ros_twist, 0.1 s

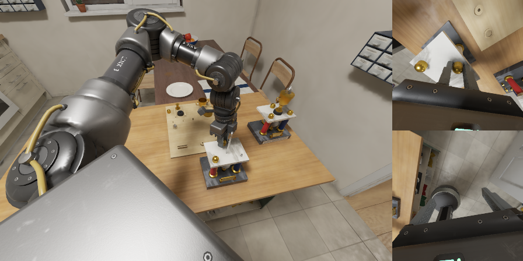R 527 -352 265, 0 0 -100, 0 -100 0, 110. L 462 212 161, 0 -12 -99, 100 3 0, 26. Base. Head 41 48. Camera 110 52 637, 51 44 -74, 65 -76 0

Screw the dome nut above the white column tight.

right_twist: {linear: {x: 0.000, y: 0.000, z: 0.000}, angular: {x: 0.00, y: 0.00, z: 0.00}}
right_gripper: {position: 0.110}
left_twist: {linear: {x: 0.007, y: -0.003, z: 0.000}, angular: {x: 0.00, y: 0.00, z: -2.29}}
left_gripper: {position: 0.017}
cmd_vel: {linear: {x: 0.000, y: 0.000}, angular: {z: 0.00}}
head: {pan: 0.00, tilt: 0.00}
